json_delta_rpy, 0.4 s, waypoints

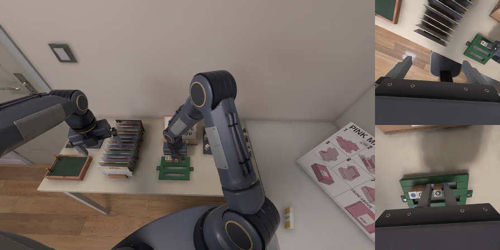R 439 -105 36, 0 0 -100, -36 -93 0, 25. L 445 166 275, 0 0 -100, 0 -100 0, 110. Base. Camera 46 -26 776, 61 -22 -76, -34 -94 0

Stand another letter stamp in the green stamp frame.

{"right": {"position": {"x": -0.4, "y": -3.9, "z": 28.1}, "rotation": {"roll": 0.0, "pitch": -0.1, "yaw": 0.0}}, "left": {"position": {"x": -0.1, "y": 0.1, "z": 0.1}, "rotation": {"roll": 0.1, "pitch": -0.1, "yaw": 0.0}}}
